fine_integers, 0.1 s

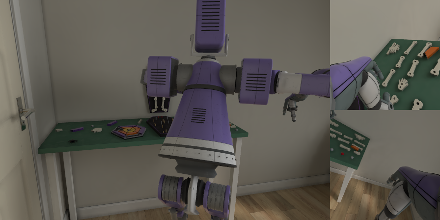R 360 -405 161, 0 0 -100, 98 17 0, 72, tips 15 -12 123, 15 106 124, 6 44 74, -10 40 66. L 520 83 84, -1 0 -100, -100 -9 1, 21, tips 16 -22 106, 17 -72 107, 6 -44 74, -10 -40 66. Base. Camera -877 -96 469, 93 27 -25, 29 -96 1
36026,-40545,16100,20168,24059,-17,7183,1511,-1227,12300,1530,10558,12374,600,4354,7419,-1005,4005,6579,52028,8256,8370,23124,-21198,-88,2143,1610,-2165,10645,1657,-7246,10749,606,-4371,7431,-977,-4033,6616,0,0,0

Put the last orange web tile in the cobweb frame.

36020,-40558,16102,20169,24066,18,7170,1492,-1200,12307,1540,10565,12407,593,4328,7469,-1003,4006,6571,55161,1810,8370,23728,-20635,65,1914,1610,-2065,10645,1657,-7046,10749,606,-4271,7431,-1077,-4033,6616,-4,31,0
